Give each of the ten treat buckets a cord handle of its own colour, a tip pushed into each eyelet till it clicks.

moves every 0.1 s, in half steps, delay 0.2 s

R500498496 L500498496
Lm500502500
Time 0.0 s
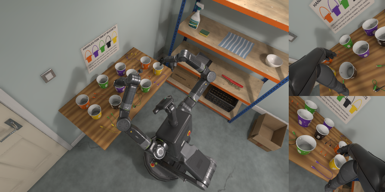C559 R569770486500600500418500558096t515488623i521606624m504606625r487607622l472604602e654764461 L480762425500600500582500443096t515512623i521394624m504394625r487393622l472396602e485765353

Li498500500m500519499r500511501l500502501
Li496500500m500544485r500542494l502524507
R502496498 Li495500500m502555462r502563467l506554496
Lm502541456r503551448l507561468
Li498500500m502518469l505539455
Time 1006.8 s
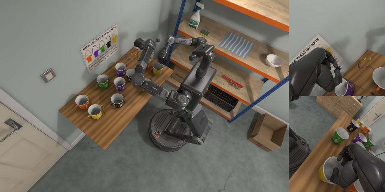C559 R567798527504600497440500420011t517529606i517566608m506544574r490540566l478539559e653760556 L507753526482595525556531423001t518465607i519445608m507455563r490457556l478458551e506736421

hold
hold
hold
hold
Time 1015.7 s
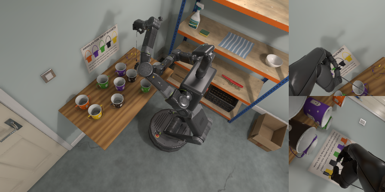C559 R505782503449519584415500448004t518533606i518561607m506543574r490540566l479539560e599781535 L503705517478595522568531433000t517465607i519445608m507455563r490457556l478458551e517708423

hold
hold
hold
hold
hold
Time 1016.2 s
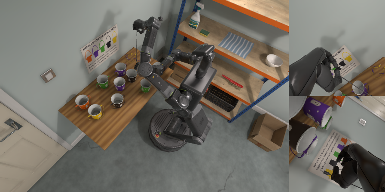C559 R505782503449519584415500448004t518533606i518561607m506543574r490540566l479539560e599781535 L503705517478595522568531433000t517465607i519445608m507455563r490457556l478458551e517708423

hold
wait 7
Lt501494497i501505497
hold
R500498504
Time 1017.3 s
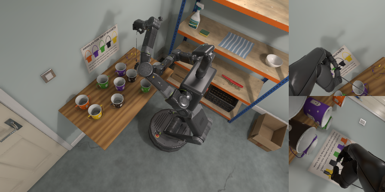C559 R505782503449519584415500448004t518533606i518561607m506543574r490540566l479539560e599781535 L503705517478595522568531433000t517465607i519445608m507455563r490457556l478458551e517708423

R500500512
R500500522
R499502530
R497502532
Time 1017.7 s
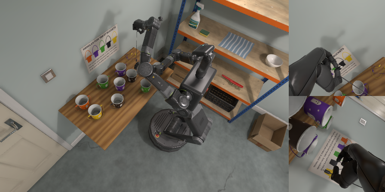C559 R505782505449519584414500448004t518533606i518561607m506543574r490540566l479539560e599781536 L503705517478595522568531433000t517465607i519445608m507455563r490457556l478458551e517708423

R495502532
R494502526
R494502520
R494500514e502492508
